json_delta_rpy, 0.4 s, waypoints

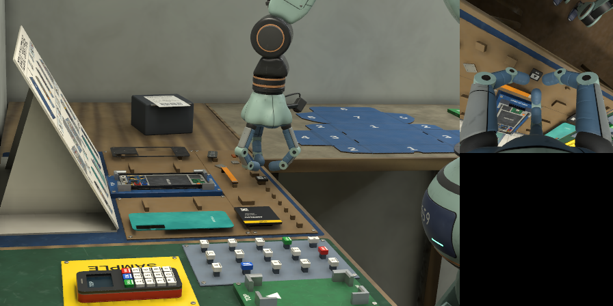R 372 -88 29, 0 -1 -100, -11 99 -1, 23, tips 0 -21 132, 16 10 131, -17 9 131. Base. Camera 622 1274 435, -13 -96 -26, -99 12 6

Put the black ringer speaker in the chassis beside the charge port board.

{"arm": {"position": {"x": -0.1, "y": 0.0, "z": 0.2}, "rotation": {"roll": -0.2, "pitch": 0.4, "yaw": -0.1}, "grip": 0.18, "thumb": {"thumb_x": 0.0, "thumb_y": -1.4, "thumb_z": 0.8}, "index": {"index_x": 1.2, "index_y": 0.8, "index_z": 1.3}, "middle": {"middle_x": -1.2, "middle_y": 0.8, "middle_z": 1.2}}, "base": {"forward": 0.3, "left": 0.6, "turn_left": 0.0}}
